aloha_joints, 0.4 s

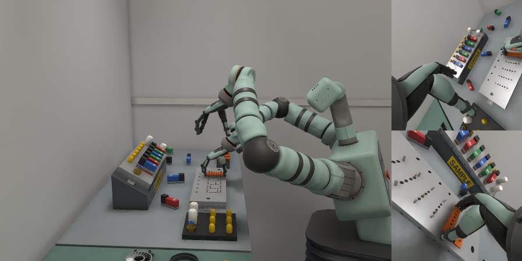R joints 127 42 -94 97 -125 73 -131, 586 27 42, 2 -5 -100, 94 33 0, 63, tips 13 1 105, 18 76 105, 3 77 105. L joints 118 83 -48 106 138 -129 98, 503 248 266, 0 0 -100, -100 0 0, 81, tips 13 10 103, 18 -89 104, 3 -90 105. Torso joints 121. Base. Camera 53 1368 549, 41 -89 -22, -91 -42 0
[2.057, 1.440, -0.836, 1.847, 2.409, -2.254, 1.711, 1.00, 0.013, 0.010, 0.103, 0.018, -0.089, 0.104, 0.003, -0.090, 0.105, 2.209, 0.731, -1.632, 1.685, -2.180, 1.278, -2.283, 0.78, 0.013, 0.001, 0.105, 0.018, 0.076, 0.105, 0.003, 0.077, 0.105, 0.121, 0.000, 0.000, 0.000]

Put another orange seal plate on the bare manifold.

[2.057, 1.440, -0.837, 1.847, 2.409, -2.254, 1.711, 1.00, 0.013, 0.010, 0.103, 0.018, -0.089, 0.104, 0.003, -0.090, 0.105, 2.201, 0.730, -1.635, 1.687, -2.188, 1.270, -2.278, 0.80, 0.013, 0.000, 0.104, 0.018, 0.077, 0.105, 0.003, 0.078, 0.105, 0.121, 0.000, 0.000, 0.000]
